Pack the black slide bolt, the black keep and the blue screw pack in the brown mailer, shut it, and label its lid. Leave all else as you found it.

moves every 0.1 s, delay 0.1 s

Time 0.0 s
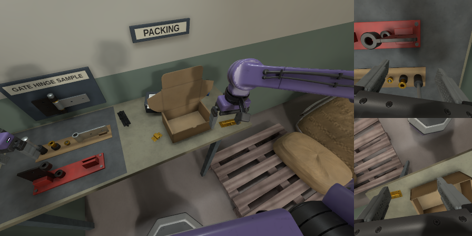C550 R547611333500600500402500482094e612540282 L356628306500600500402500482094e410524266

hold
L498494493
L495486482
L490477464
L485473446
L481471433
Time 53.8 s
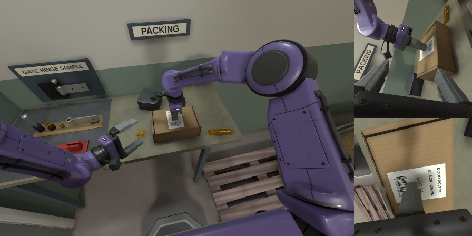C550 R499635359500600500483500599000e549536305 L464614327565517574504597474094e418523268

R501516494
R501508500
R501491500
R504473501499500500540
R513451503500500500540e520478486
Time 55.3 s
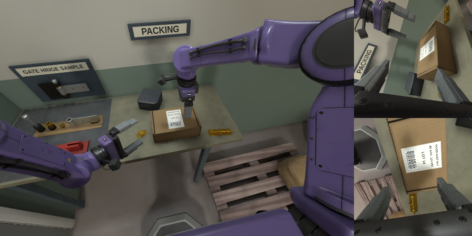C550 R510612356500600500483500599094e560524297 L464614327565517574504597474094e419523269

hold
hold
hold
hold
hold
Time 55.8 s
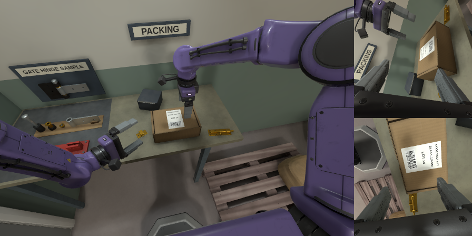C550 R510612356500600500483500599094e560524297 L464614327565517574504597474094e419523269

hold
hold
hold
hold
hold
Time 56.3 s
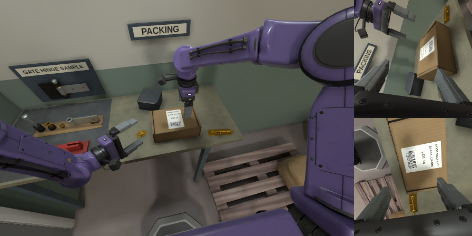C550 R510612356500600500483500599094e560524297 L464614327565517574504597474094e418523269

done
